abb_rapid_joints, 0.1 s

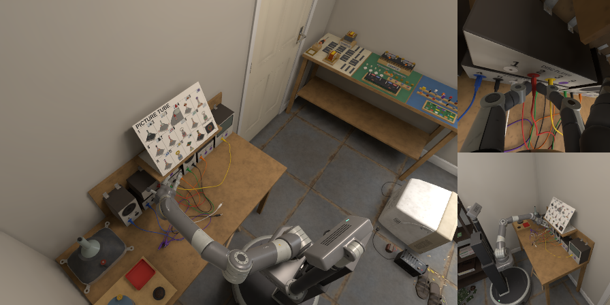R joints -73 62 -79 82 20 47 76, 775 223 136, 67 -37 -65, 1 -87 50, 4, tips 0 -15 175, 30 126 155, 0 13 177, -30 126 156. Torso joints 533. Camera 117 593 1460, 33 -49 -81, -77 -63 7
MoveAbsJ [-73.5,62.5,-78.6,82.4,19.5,47.0,76.2], vmax, fine, tool0;
g_MoveTo 4.2;
Set_thumb [0.0,-14.7,175.1];
Set_index [30.3,126.2,155.5];
Set_middle [0.0,12.8,177.2];
Set_ring [-30.3,125.7,155.7];
Set_torso [532.6];

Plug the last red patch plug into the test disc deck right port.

MoveAbsJ [-73.1,62.6,-78.5,81.9,19.5,47.2,76.2], vmax, fine, tool0;
g_MoveTo 0.0;
Set_thumb [0.0,20.6,154.0];
Set_index [30.3,126.4,155.8];
Set_middle [0.0,-36.2,141.6];
Set_ring [-30.3,126.1,155.4];
